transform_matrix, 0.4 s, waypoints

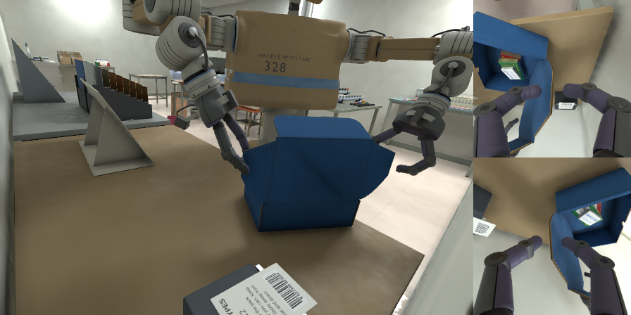R 516 -225 173, 15 53 -84, -93 36 6, 25, tips 0 -22 146, 0 20 146. L 506 102 159, 19 -51 -84, 90 44 -6, 26, tips 0 22 130, 0 -21 131. Base. Camera 928 -316 352, -91 16 -38, 14 99 8
right matrix: -0.338 -0.929 0.151 0.516 -0.767 0.365 0.527 -0.225 -0.545 0.063 -0.836 0.173; gripper: 0.025; thumb: 0.000 -0.022 0.146; index: 0.000 0.020 0.146
left matrix: -0.398 0.896 0.194 0.506 0.738 0.439 -0.512 0.102 -0.544 -0.061 -0.837 0.159; gripper: 0.026; thumb: 0.000 0.022 0.130; index: 0.000 -0.021 0.131
base: 0.000 0.000 0.000

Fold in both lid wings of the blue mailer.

right matrix: -0.338 -0.929 0.151 0.515 -0.767 0.365 0.527 -0.219 -0.545 0.063 -0.836 0.169; gripper: 0.012; thumb: 0.000 -0.013 0.146; index: 0.000 0.013 0.147
left matrix: -0.398 0.896 0.194 0.506 0.739 0.439 -0.512 0.094 -0.544 -0.061 -0.837 0.155; gripper: 0.013; thumb: 0.000 0.015 0.130; index: 0.000 -0.013 0.131
